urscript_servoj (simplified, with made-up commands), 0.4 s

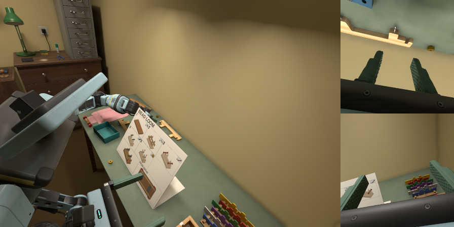R joints 34 95 34 133 65 -38 -130, 505 -313 383, 94 35 -7, 35 -94 -3, 110. L joints 97 65 -58 114 -143 81 -112, 615 412 91, 70 31 -65, -40 91 0, 50. Torso joints 300. Base. Camera 475 -527 770, 22 81 -55, 98 -19 11
right: servoj([0.5905, 1.6509, 0.5878, 2.3201, 1.1344, -0.6555, -2.2648])
right: rq_move(0)
left: servoj([1.6930, 1.1312, -1.0198, 1.9857, -2.5009, 1.4218, -1.9515])
left: rq_move(138)
set_torso([0.300])
set_base([0.000, 0.000, 0.0000])

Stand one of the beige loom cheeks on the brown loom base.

right: servoj([0.5901, 1.6509, 0.5873, 2.3193, 1.1346, -0.6547, -2.2655])
left: servoj([1.7816, 1.0239, -1.0077, 1.8063, -2.3511, 1.4983, -2.0832])
set_base([0.000, 0.000, 0.0001])
